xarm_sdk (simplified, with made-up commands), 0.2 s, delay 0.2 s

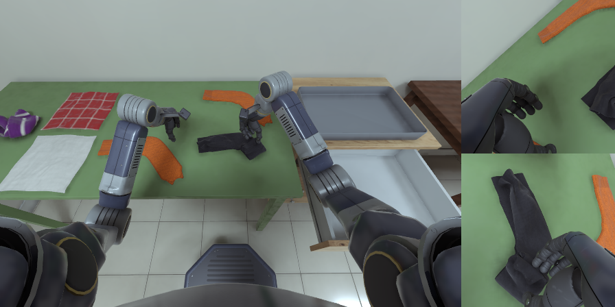R 529 -84 885, -26 -24 -94, 69 63 -35, 37, tips 15 21 124, 21 73 125, 4 73 125, -13 73 121, -28 75 109. L 545 209 903, -1 0 -100, -100 0 1, 53, tips 15 -13 125, 21 -81 126, 4 -81 125, -13 -81 122, -27 -83 109. Base. Head 0 56. Camera 105 1 1411, 56 0 -83, 0 -100 0
right.set_servo_cartesian([528.7, -83.8, 884.7, -159.3, -0.3, 132.5])
right.set_gripper_position(328)
right.move_thumb(15.0, 20.7, 124.1)
right.move_index(21.0, 72.9, 125.1)
right.move_middle(4.4, 72.5, 124.9)
right.move_ring(-12.7, 73.0, 121.4)
right.move_little(-27.6, 75.1, 109.3)
left.set_servo_cartesian([544.5, 208.7, 903.0, 179.7, 0.0, -90.1])
left.set_gripper_position(465)
left.move_thumb(15.1, -13.2, 124.6)
left.move_index(20.5, -80.8, 125.7)
left.move_middle(4.3, -80.7, 125.3)
left.move_ring(-12.6, -81.0, 121.5)
left.move_little(-27.5, -82.6, 109.4)
base.move(0.0, 0.0, 0.0)
head.move(-0.1, 56.0)

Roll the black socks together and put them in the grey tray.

right.set_servo_cartesian([518.4, -91.1, 887.9, -167.7, -0.2, 134.1])
right.set_gripper_position(330)
right.move_thumb(14.9, 20.4, 124.2)
right.move_index(21.0, 72.7, 125.1)
right.move_middle(4.4, 73.0, 124.8)
right.move_ring(-12.9, 73.1, 121.3)
right.move_little(-27.5, 75.1, 109.2)
left.set_servo_cartesian([544.7, 208.7, 903.0, 179.7, 0.0, -90.1])
left.set_gripper_position(467)
left.move_thumb(15.1, -12.9, 124.7)
left.move_index(21.0, -80.5, 125.4)
left.move_middle(4.4, -80.9, 125.4)
left.move_ring(-12.6, -81.2, 121.6)
left.move_little(-27.4, -82.8, 109.4)
base.move(-0.1, -0.2, 0.0)
